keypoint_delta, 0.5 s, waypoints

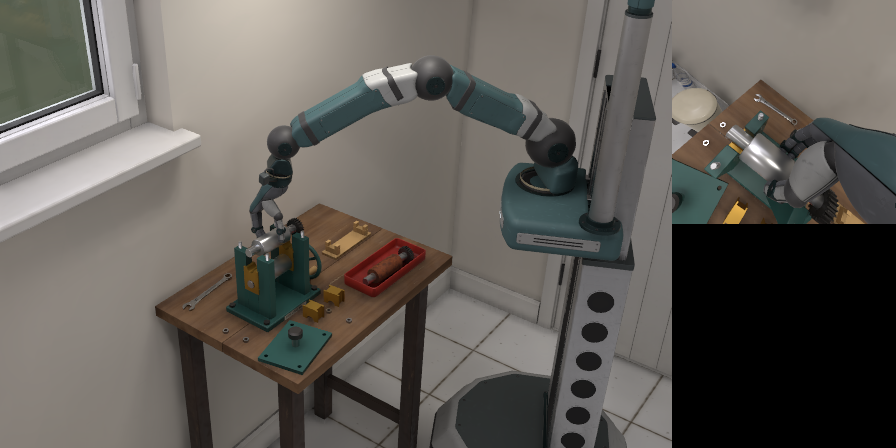R -142 1085 1719, 30 86 -41, -71 49 51, 35, tips 15 23 124, 24 73 126, 6 73 126. Base. Camera 1266, 0 52 85, 100 0 0

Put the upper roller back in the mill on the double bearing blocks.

R504518503486508506506492490t504528491i498482496m499483494 B500500500
